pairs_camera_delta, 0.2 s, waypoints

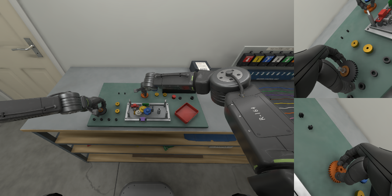R -16 -28 715, 0 66 75, -26 -73 64, 15, tips 12 26 104, 20 52 105, 6 55 105, -8 34 51, -18 34 46. L -246 66 598, 0 66 75, -18 74 -65, 51, tips 12 -8 104, 20 -71 105, 6 -72 105, -9 -36 47, -18 -35 43. Base. Head 0 49. Camera 555, 0 -66 -75

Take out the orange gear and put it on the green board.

R: position x=+0 y=+1 z=+1 grip=-2 thumb thumb_x=+1 thumb_y=+0 thumb_z=+0 index index_x=+0 index_y=-1 index_z=+0 middle middle_x=+0 middle_y=-1 middle_z=+0 ring ring_x=+0 ring_y=+0 ring_z=+0 little little_x=+0 little_y=+0 little_z=+0 | L: position x=+0 y=+0 z=+0 rotation rx=+0.0 ry=-0.1 rz=+0.1 grip=-15 thumb thumb_x=+1 thumb_y=-11 thumb_z=-1 index index_x=-1 index_y=+6 index_z=+0 middle middle_x=+0 middle_y=+5 middle_z=-1 ring ring_x=+0 ring_y=+0 ring_z=+0 little little_x=+0 little_y=+0 little_z=+0 | base forward=+0 left=+0 turn_left=+0.0 | head pan=-0.1 tilt=+0.0
